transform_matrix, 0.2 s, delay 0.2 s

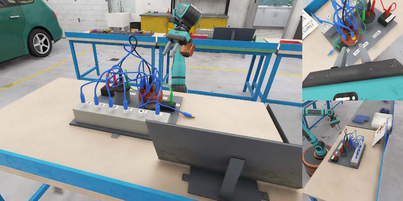R 437 1 237, 61 -32 -73, -47 -88 0, 35. Base. Camera 1303 220 485, -81 -29 -50, -34 94 0
matrix: 0.644 -0.467 0.605 0.437 -0.341 -0.884 -0.319 0.001 0.684 -0.001 -0.729 0.237; gripper: 0.035
base: 0.000 0.000 0.000

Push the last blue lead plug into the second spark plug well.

matrix: 0.623 -0.738 0.257 0.477 -0.701 -0.674 -0.235 0.047 0.347 -0.034 -0.937 0.235
